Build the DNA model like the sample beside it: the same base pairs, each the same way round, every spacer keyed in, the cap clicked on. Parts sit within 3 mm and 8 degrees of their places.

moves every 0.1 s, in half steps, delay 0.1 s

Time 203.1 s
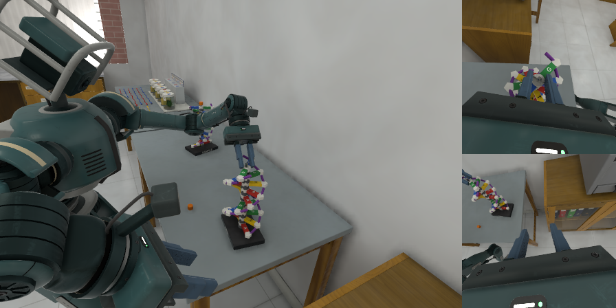C528 R497579307557571542559500419044e402579281 L520600414517570431403499475024e468598501

L500502500
hold
hold
L500502500502500501520
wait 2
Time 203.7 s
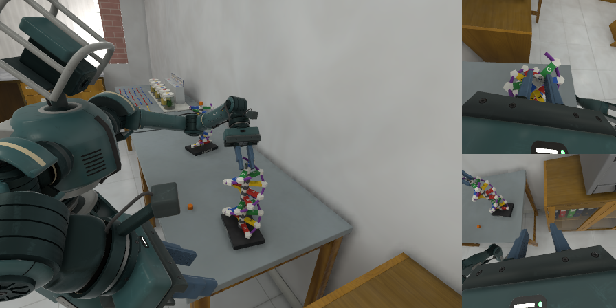C528 R497579307557571542559500419044e402579281 L520600414517570431403499475025e468598501

hold
hold
hold
L498492506
L494480520
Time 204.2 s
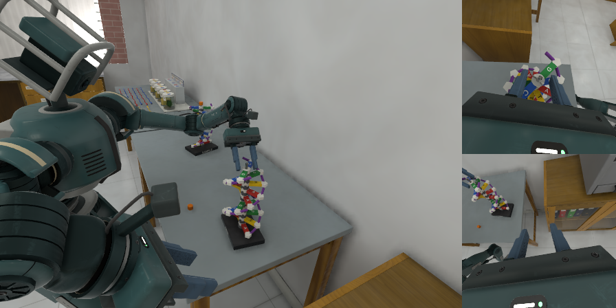C528 R497579307557571542559500419044e402579281 L520601414517570431403499475044e468598501

L482470526
L467466523
L454474510500502500500
L446494494500504500500
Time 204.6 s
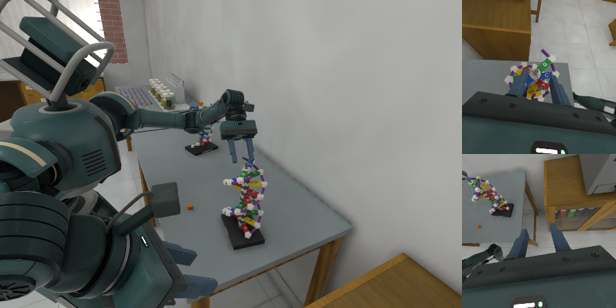C528 R497579307557571542559500419044e402579281 L517595418517570431403499475044e466596505

L437524493500506500500
L432552507500508500500
L431572523500512500500
L431586533500516500500
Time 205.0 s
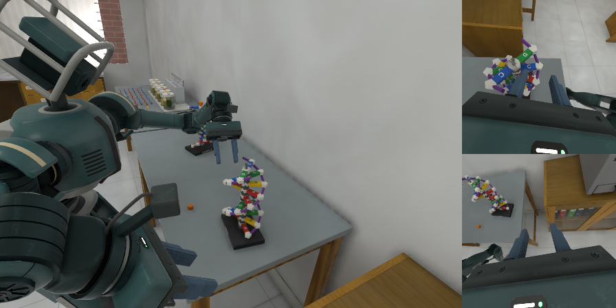C528 R497579307557571542559500419044e402579281 L501601419514570430402500479044e460603513

L434592540500518500500
L435596545500520500500
L438596547500520500500
L441596547499518502500
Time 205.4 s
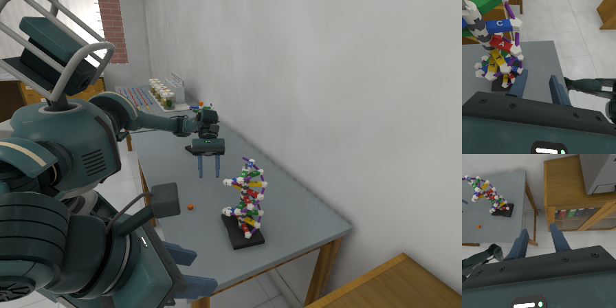C528 R497579307557571542559500419044e402579281 L487621427505570429400500493044e444612526

L444596546501516503500
L446594543502512501500
L453586536500508500500
L462576530500506500500
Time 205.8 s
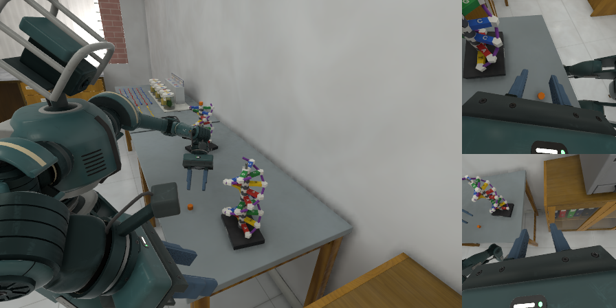C528 R497579307557571542559500419044e402579281 L474642437497570429400499503044e429614535

L475560522
L488542511
L497526505
L500510500
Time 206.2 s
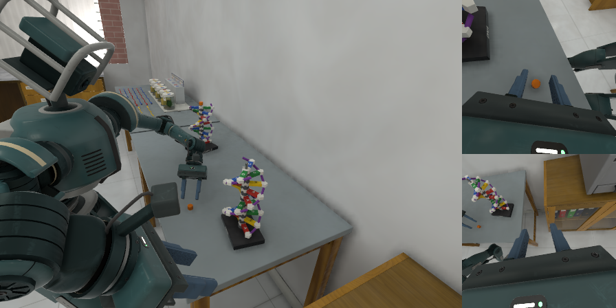C528 R497579307557571542559500419044e402579281 L470653440496570429400499505044e424614537

hold
hold
hold
L500518500
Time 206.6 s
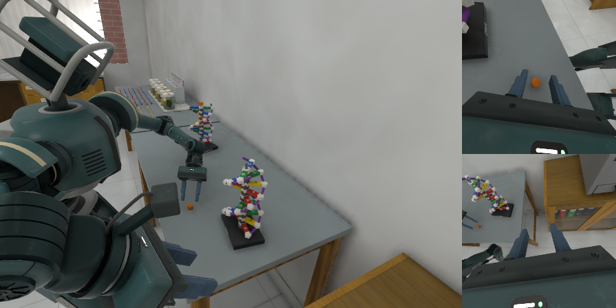C528 R497579307557571542559500419044e402579281 L470654440496570429400499505044e424615537

L500536500500502500500
L500540500
L502532501500500500467
L502518501
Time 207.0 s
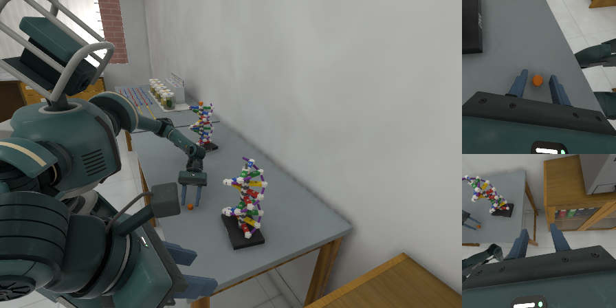C528 R497579307557571542559500419044e402579281 L469661440495570429400499506043e423617536

hold
hold
L500500500
hold
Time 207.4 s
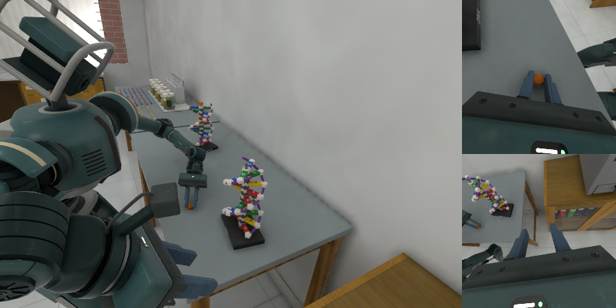C528 R497579307557571542559500419044e402579281 L470662441495570429400499506021e423618536

L500496500
L502478497
L508456496
L522428489
L538406480
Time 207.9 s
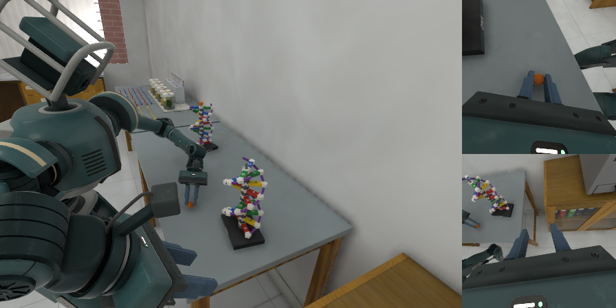C528 R497579307557571542559500419044e402579281 L471655440495570429400499506021e426616535

L551392472
L560390469
L565390465
L567390463
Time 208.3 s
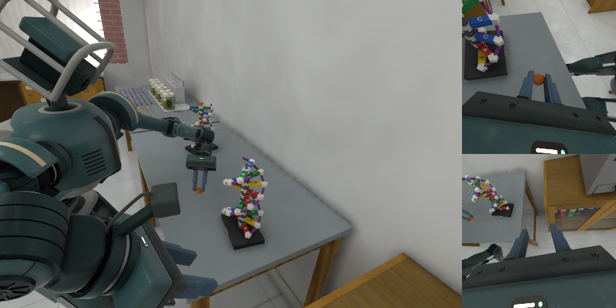C528 R497579307557571542559500419044e402579281 L481635435495570429400499506021e437615530

L567394463
L568392464
L568394464
L565398465
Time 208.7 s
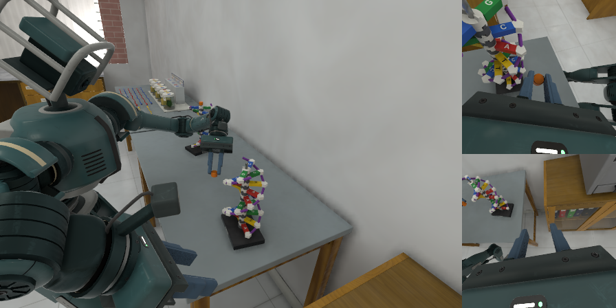C528 R497579307557571542559500419044e402579281 L496612427495570429400499506021e455607517

L558410469
L547426474
L534448482
L522468489
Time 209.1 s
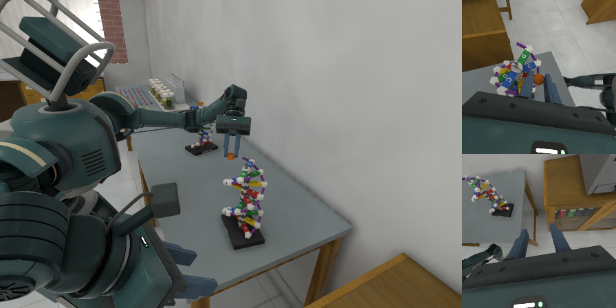C528 R497579307557571542559500419044e402579281 L510590420495570429400499506021e468593502

L511484495
hold
hold
L515502489
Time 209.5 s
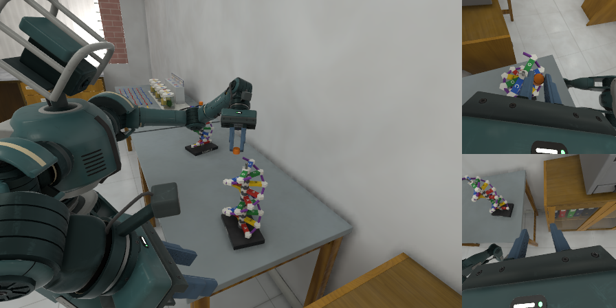C528 R497579307557571542559500419044e402579281 L512587419495570429400499506021e469591501

L532502478
L537510474
L535518478
L522522486
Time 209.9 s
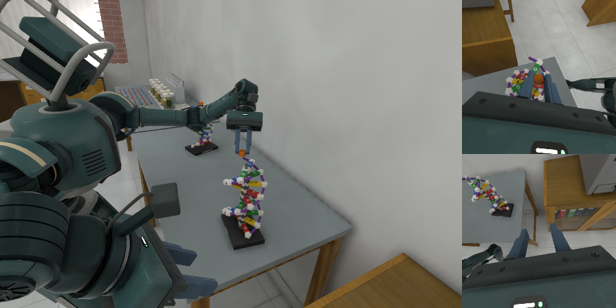C528 R497579307557571542559500419044e402579281 L518589415495570429400499506021e472590494

L509520494
L501518498
L500518500
L500518500
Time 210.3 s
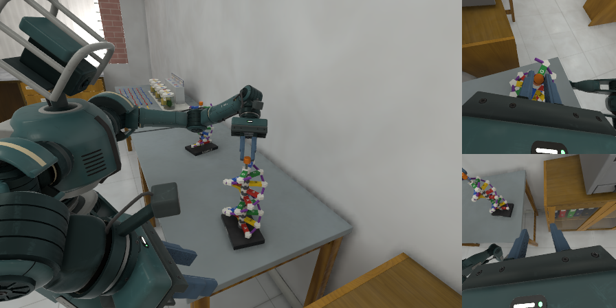C528 R497579307557571542559500419044e402579281 L520593414495570429400499506021e471592494

L499518502
L500520500
L500512500
L500516500
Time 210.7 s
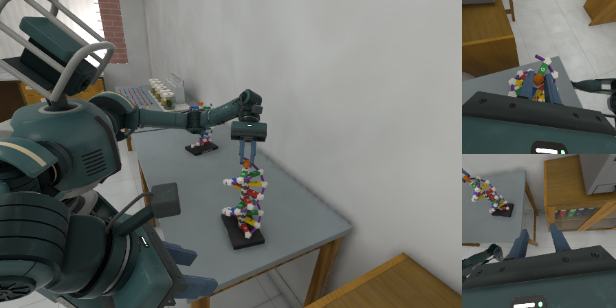C528 R497579307557571542559500419044e402579281 L520596414496569428400500506021e471593495

L500520500
L500522500
L500524500
hold
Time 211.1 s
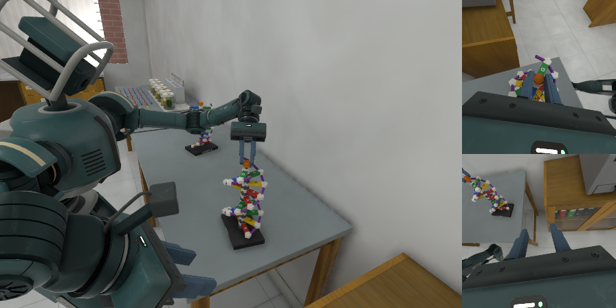C528 R496579307557571542559500419044e402579281 L520596414496568427400501506021e471594495

hold
L500528500
L500530500
L500532500
L500534500
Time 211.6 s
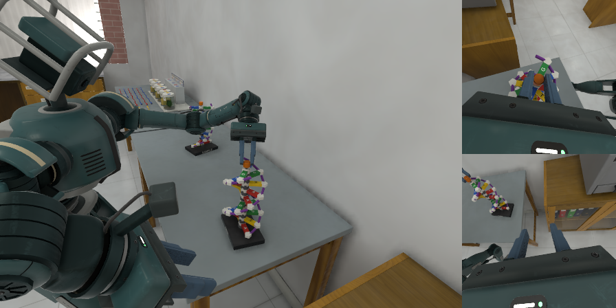C528 R496579307557571542559500419044e402579281 L520596414497568427400501506021e470594495

hold
L500534500
L500534500
hold
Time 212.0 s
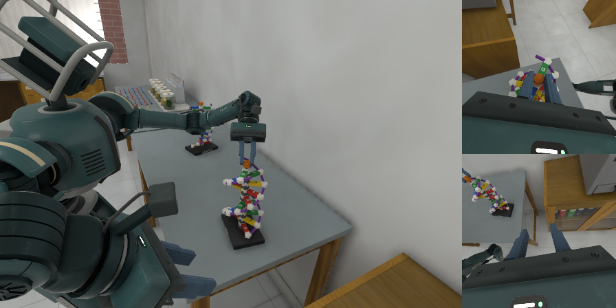C528 R496579307557571542559500419044e402579281 L520596414497568426400501506021e470594496

hold
L500524500
L500514500
L500508500
L500502500
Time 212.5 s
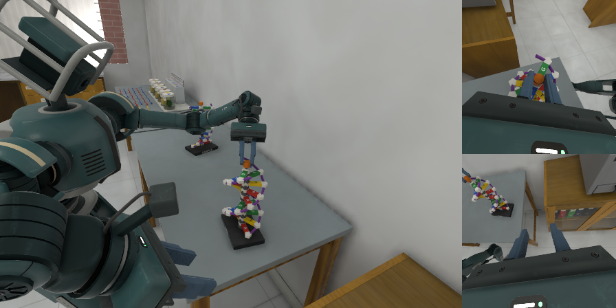C528 R497579307557571542559500419044e402579281 L520596414496569428400500506021e471594495

L500498500
hold
L500496500
hold
